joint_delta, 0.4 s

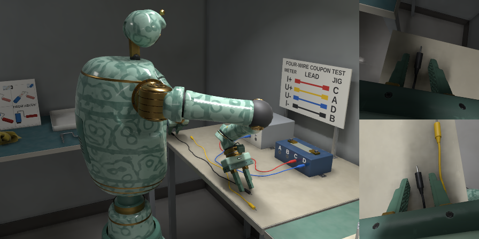R joints 90 25 -122 108 -153 118 133, 396 -234 870, 8 -60 -80, -99 -13 0, 34. L joints 95 60 -131 116 -160 107 126, 353 439 872, -3 61 -79, 100 5 -1, 34. Torso joints 358. Base. Camera -219 -1173 1492, 34 89 -31, 93 -36 -2

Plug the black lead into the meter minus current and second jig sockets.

R488497499487495491501500 L487495501489500487511500 B500500500
